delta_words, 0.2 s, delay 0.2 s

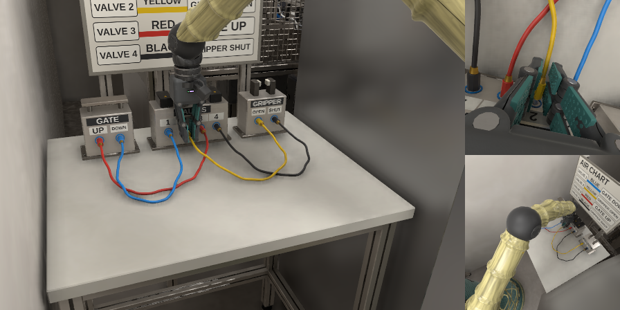R -100 451 1006, 0 100 -1, -94 0 -35, 12. Base. Camera 511, 1 45 89, 100 -3 0

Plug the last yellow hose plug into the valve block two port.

R left 7 away 16 tipaway 1 close 12 B500500500
